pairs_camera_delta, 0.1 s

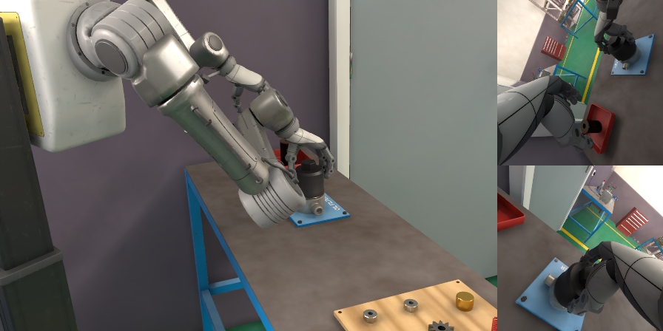R 159 23 1381, 5 93 36, 94 -17 31, 75, tips 11 5 134, 25 95 136, 7 98 135, -12 92 131. L 18 -167 1549, 16 73 67, -96 -4 28, 79, tips 11 -3 134, 25 -99 135, 7 -99 136, -11 -99 131. Base. Camera 624, -6 -93 -35

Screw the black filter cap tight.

R: position x=+2 y=-1 z=+3 rotation rx=+0.7 ry=+16.8 rz=+5.4 grip=-15 thumb thumb_x=+3 thumb_y=+37 thumb_z=-5 index index_x=-1 index_y=-18 index_z=-1 middle middle_x=+0 middle_y=-9 middle_z=-1 ring ring_x=+1 ring_y=-3 ring_z=+0 | L: position x=+0 y=+0 z=+1 grip=+1 thumb thumb_x=+0 thumb_y=+1 thumb_z=+0 index index_x=+0 index_y=+0 index_z=+0 middle middle_x=+0 middle_y=+1 middle_z=+0 ring ring_x=+0 ring_y=+0 ring_z=+0 | base forward=+0 left=+0 turn_left=+0.0
